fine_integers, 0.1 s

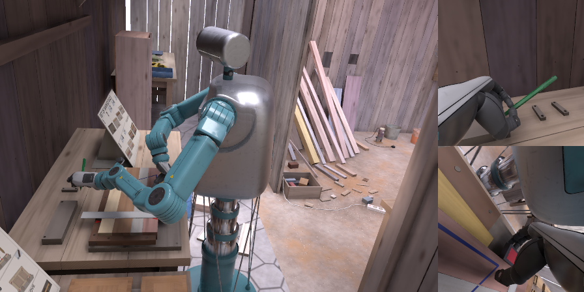R 234 183 61, 24 52 -82, -96 3 -26, 58, tips 15 10 124, 21 84 126, 4 84 125. L 541 213 86, 47 -51 -72, -87 -40 -29, 0, tips 18 -37 107, 19 -54 108, 6 -45 62. Base. Camera -61 1246 788, 8 -91 -41, -99 -13 9
23385,18292,6130,-18424,17640,2640,5818,1523,1040,12417,2129,8361,12587,387,8355,12518,54087,21293,8566,22634,-16231,11010,0,1822,-3720,10703,1882,-5397,10783,643,-4469,6247,0,0,0

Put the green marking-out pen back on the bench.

23772,18353,6142,-18328,17682,2599,4307,1531,1052,12420,2132,8325,12590,370,7462,12410,57425,18615,8079,23374,-17325,8586,0,2043,-5601,9559,2326,-3636,9404,640,-4472,6240,-11,8,0
